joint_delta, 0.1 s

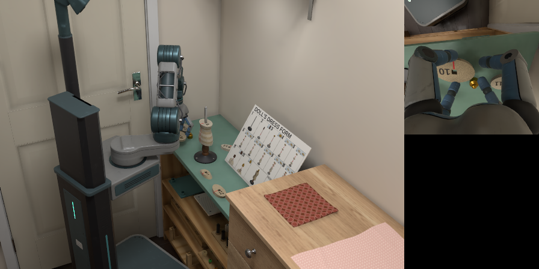R joints 33 -73 27 116 0 36 20, 469 133 55, 0 0 -100, 94 34 0, 61, tips 0 -49 157, 32 0 153, 0 31 153, -51 0 157. Torso joints 558. Base. Camera -1000 -1467 1300, 62 60 -50, 70 -71 0

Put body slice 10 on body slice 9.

R509505415502500582478485t500511498i499500500m500500500r521500495 B500500500
